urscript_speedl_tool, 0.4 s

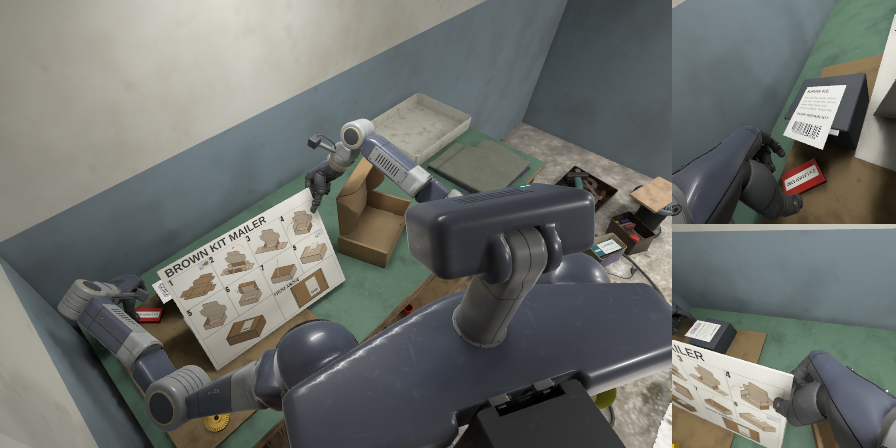R -74 776 770, -21 77 -60, -58 40 71, 0, tips 15 38 124, 17 51 125, 7 45 62, -10 43 56, -22 42 50. L -526 932 566, 0 100 0, 8 0 -100, 37, tips 15 -11 125, 15 -83 125, 7 -43 74, -9 -40 66, -21 -39 60. Base. Camera 1840, -1 74 67, 100 1 0

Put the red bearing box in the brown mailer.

speedl(in_tool([0.000, 0.000, 0.000, 0.00, 0.00, 0.00]), a=5) # right
rq_move(255) # right
set_thumb([0.000, 0.000, 0.000]) # right
set_index([0.000, 0.000, 0.000]) # right
set_middle([0.000, 0.000, 0.000]) # right
set_ring([0.000, 0.000, 0.000]) # right
set_little([0.000, 0.000, 0.000]) # right
speedl(in_tool([0.000, -0.002, 0.110, 0.00, 0.00, 0.00]), a=5) # left
rq_move(155) # left
set_thumb([0.000, 0.000, 0.000]) # left
set_index([0.000, 0.000, 0.000]) # left
set_middle([0.000, 0.000, 0.000]) # left
set_ring([0.000, 0.000, 0.000]) # left
set_little([0.000, 0.000, 0.000]) # left
set_base([0.000, 0.000, 0.000])
